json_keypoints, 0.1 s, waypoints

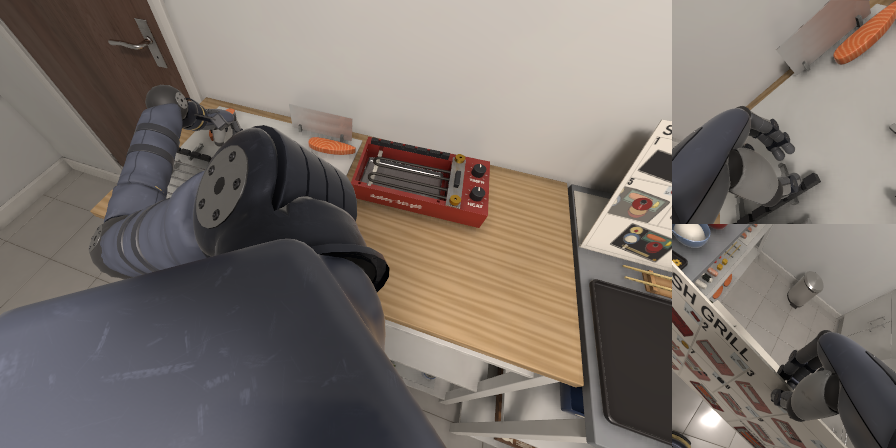R 417 -375 334, -16 14 -98, 73 -65 -21, 0, tips 15 39 124, 20 54 125, 4 50 126, -13 46 121, -27 50 109. L -7 748 88, 1 1 -100, -64 -77 -2, 22, tips 15 -28 125, 23 -65 125, 6 -65 126, -10 -40 66, -22 -39 60. Base. Head 73 56. Camera 72 67 645, 17 53 -83, 95 -30 0
{"right": {"points": [435.6, -391.5, 451.0, 409.5, -368.5, 335.7, 424.0, -381.6, 331.6], "thumb": [14.7, 38.9, 124.3], "index": [20.3, 53.5, 124.5], "middle": [3.8, 50.1, 126.0], "ring": [-12.7, 46.3, 121.1], "little": [-27.5, 49.6, 108.7]}, "left": {"points": [-8.9, 746.3, 208.0, -20.6, 731.6, 87.7, 6.3, 764.0, 88.5], "thumb": [15.3, -28.2, 124.7], "index": [23.5, -65.2, 125.3], "middle": [6.4, -65.5, 125.6], "ring": [-9.9, -40.1, 66.1], "little": [-21.6, -39.2, 59.6]}, "base": [0.0, 0.0, 0.000], "head": [1.266, 0.978]}

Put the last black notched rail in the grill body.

{"right": {"points": [435.2, -391.4, 452.9, 409.0, -368.6, 337.6, 423.6, -381.7, 333.5], "thumb": [12.9, 54.8, 118.3], "index": [19.9, 43.7, 120.3], "middle": [4.1, 45.0, 123.1], "ring": [-12.4, 43.8, 119.9], "little": [-27.5, 49.5, 108.6]}, "left": {"points": [-86.0, 791.9, 203.6, -97.2, 777.9, 83.1, -71.6, 811.0, 84.2], "thumb": [15.4, -28.1, 124.8], "index": [23.6, -65.1, 125.6], "middle": [6.4, -64.9, 125.7], "ring": [-9.9, -40.2, 66.4], "little": [-21.1, -39.3, 60.1]}, "base": [0.0, 0.3, 0.000], "head": [1.255, 0.975]}
